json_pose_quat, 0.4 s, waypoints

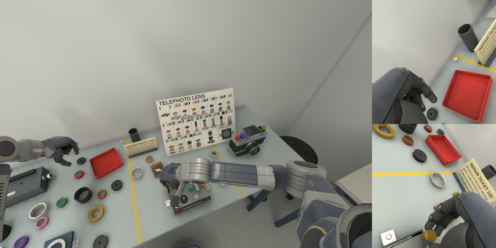R 382 27 73, 0 -1 -100, 58 82 -1, 12, tips 15 33 124, 24 60 125, 5 59 125, -10 41 57, -22 41 52. L 482 398 193, 0 0 -100, -99 17 0, 21, tips 15 -22 125, 15 -72 126, 6 -44 74, -10 -40 66, -21 -39 60. Base. Camera 114 -8 702, 70 -8 -71, -11 -99 0
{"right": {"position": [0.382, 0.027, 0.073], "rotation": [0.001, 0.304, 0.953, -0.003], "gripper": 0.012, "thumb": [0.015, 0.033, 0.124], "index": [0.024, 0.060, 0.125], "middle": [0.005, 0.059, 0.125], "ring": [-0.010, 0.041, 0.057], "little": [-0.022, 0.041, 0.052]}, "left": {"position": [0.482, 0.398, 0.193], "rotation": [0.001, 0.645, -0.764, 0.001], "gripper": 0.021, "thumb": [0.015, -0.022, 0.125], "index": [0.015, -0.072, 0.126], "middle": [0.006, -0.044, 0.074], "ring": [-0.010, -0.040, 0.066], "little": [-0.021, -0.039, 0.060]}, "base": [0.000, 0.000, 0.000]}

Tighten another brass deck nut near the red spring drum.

{"right": {"rotation": [-0.001, 0.421, 0.907, -0.001], "gripper": 0.000, "thumb": [0.018, 0.065, 0.110], "index": [0.021, 0.044, 0.119], "middle": [0.005, 0.043, 0.117], "ring": [-0.010, 0.043, 0.056], "little": [-0.021, 0.042, 0.052]}, "left": {"position": [0.482, 0.398, 0.192], "thumb": [0.015, -0.022, 0.124], "middle": [0.006, -0.043, 0.074]}}
